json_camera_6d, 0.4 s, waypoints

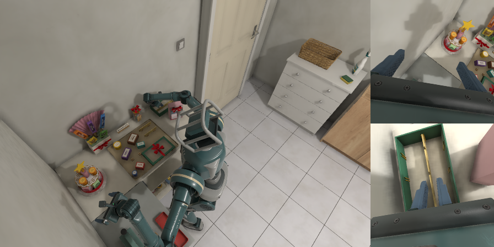R -206 -162 1894, 40 16 90, 70 59 -41, 20. L -368 385 1027, -72 22 66, 30 -76 58, 110. Base. Camera 1494, 2 -60 -80
{"right": {"position": [-0.206, -0.162, 1.894], "rotation": [0.597, -0.794, -0.118, 0.698, 0.585, -0.413], "gripper": 0.020}, "left": {"position": [-0.368, 0.385, 1.027], "rotation": [-0.627, -0.611, -0.483, 0.296, -0.760, 0.578], "gripper": 0.110}, "base": [0.000, 0.000, 0.000]}

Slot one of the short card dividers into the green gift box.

{"right": {"position": [-0.256, -0.056, 1.786], "rotation": [0.672, -0.733, 0.110, 0.701, 0.580, -0.415], "gripper": 0.020}, "left": {"position": [-0.368, 0.385, 1.027], "rotation": [-0.627, -0.612, -0.483, 0.297, -0.760, 0.578], "gripper": 0.110}, "base": [0.000, 0.000, 0.000]}
